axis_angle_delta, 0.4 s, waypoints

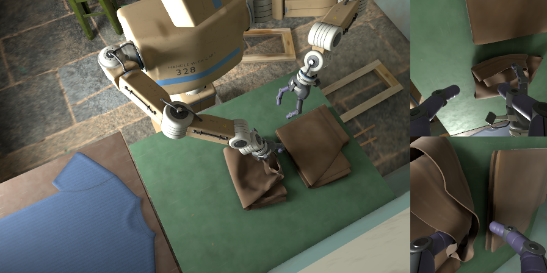R 493 140 81, 18 54 -82, 5 83 56, 29, tips 0 -23 146, 0 23 146. L 373 222 199, 17 -34 -92, 98 -5 20, 53, tips 0 35 146, 0 -34 147. Base. Camera 635 -254 1159, -29 15 -94, 44 90 1

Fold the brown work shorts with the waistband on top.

right position: 0.3 3.7 0.9; rotation: 0.98 -0.18 0.03 11.8; index: 0.0 0.1 0.0
left position: 0.0 0.0 0.0; gripper: 5.3; thumb: 0.0 0.0 0.0; index: 0.0 0.0 0.0
base: 0.0 0.0 0.0
